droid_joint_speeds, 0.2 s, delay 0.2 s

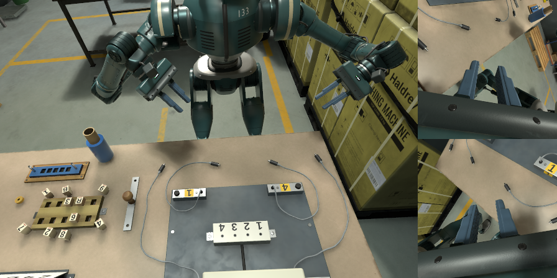R joints 56 43 -24 117 -88 98 16, 426 -144 1036, 20 60 -78, 74 -61 -28, 27. L joints 4 59 16 114 -66 85 -9, 385 280 967, 21 -81 -55, -63 -54 55, 27. Torso joints 323. Base. Camera 956 -38 1493, -65 -5 -76, 2 100 -9

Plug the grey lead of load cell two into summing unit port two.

[0.23, 0.11, -0.42, -0.45, 0.19, 0.09, 0.23, 0.76, 1.01, -0.06, -0.97, -0.39, -0.21, 0.40, 0.57, 0.76, -0.003, 0.000, 0.000, 0.00]
